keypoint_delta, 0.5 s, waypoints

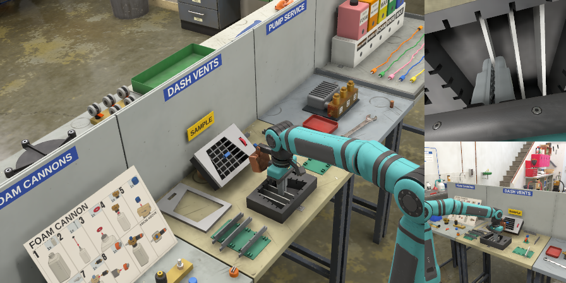R 139 1204 1393, 0 100 0, -63 0 -78, 2. Camera 1234, -5 58 82, 100 8 0

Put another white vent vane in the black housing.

R501500500509500511490500488
